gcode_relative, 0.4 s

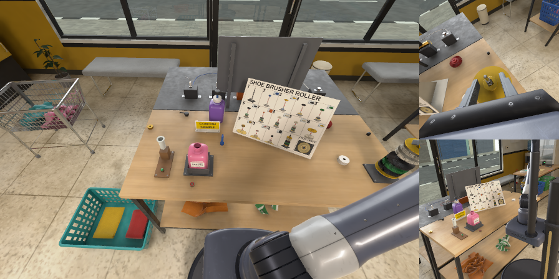R 458 -639 225, 71 -21 -67, -29 -96 -1, 46. Base. Head 2 50. Camera 18 154 733, 65 3 -76, 4 -100 0

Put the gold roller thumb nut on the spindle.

G91 G1 X14.0 Y27.5 Z64.3 A0.0 B-0.9 C1.8 S52.4
